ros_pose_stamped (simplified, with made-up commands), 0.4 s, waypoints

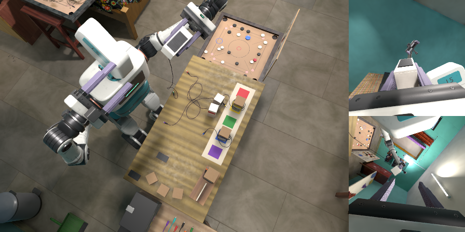R 331 -82 776, 0 100 0, -41 0 91, 84. L 358 136 707, 0 -100 2, -92 1 39, 49. Base. Camera 719 -214 1416, -26 20 -95, 77 64 -7
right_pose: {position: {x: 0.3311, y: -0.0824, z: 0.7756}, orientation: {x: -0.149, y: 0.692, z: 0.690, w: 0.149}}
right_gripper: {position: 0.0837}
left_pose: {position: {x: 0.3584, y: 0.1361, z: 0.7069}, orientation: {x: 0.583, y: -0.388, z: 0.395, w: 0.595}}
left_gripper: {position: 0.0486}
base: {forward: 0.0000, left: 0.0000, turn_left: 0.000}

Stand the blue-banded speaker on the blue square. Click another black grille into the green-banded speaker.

right_pose: {position: {x: 0.3196, y: -0.0547, z: 0.7826}, orientation: {x: -0.224, y: 0.689, z: 0.658, w: 0.206}}
left_pose: {position: {x: 0.3153, y: 0.0831, z: 0.7654}, orientation: {x: 0.589, y: -0.328, z: 0.359, w: 0.646}}
left_gripper: {position: 0.0385}
